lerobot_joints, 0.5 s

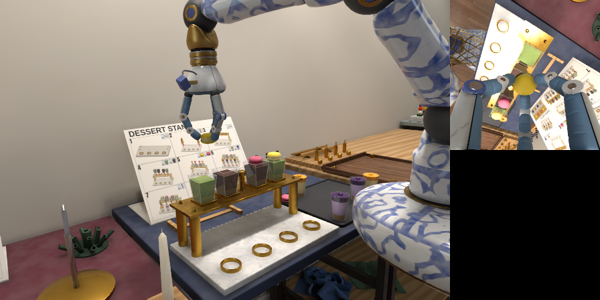R joints -79 41 -59 75 34 83 26, 423 369 285, 0 -1 -100, 100 -4 0, 33, tips 0 -26 146, 21 12 146, -20 12 146. Torso joints 524. Base. Camera -152 753 399, 78 -58 -22, -61 -79 -4
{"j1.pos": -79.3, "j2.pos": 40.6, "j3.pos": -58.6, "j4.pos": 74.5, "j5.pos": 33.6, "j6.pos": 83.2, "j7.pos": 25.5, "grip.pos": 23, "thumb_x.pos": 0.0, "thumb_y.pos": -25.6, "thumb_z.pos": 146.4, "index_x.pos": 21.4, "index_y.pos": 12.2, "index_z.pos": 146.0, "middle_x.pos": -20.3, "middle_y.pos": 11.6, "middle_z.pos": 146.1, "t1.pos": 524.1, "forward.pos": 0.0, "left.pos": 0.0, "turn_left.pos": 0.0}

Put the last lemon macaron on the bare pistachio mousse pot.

{"j1.pos": -79.6, "j2.pos": 45.4, "j3.pos": -56.6, "j4.pos": 76.9, "j5.pos": 37.7, "j6.pos": 77.2, "j7.pos": 24.6, "grip.pos": 13, "thumb_x.pos": 0.0, "thumb_y.pos": -24.0, "thumb_z.pos": 145.5, "index_x.pos": 18.1, "index_y.pos": 10.7, "index_z.pos": 144.7, "middle_x.pos": -16.4, "middle_y.pos": 10.3, "middle_z.pos": 144.6, "t1.pos": 524.4, "forward.pos": 0.2, "left.pos": -0.1, "turn_left.pos": 0.0}
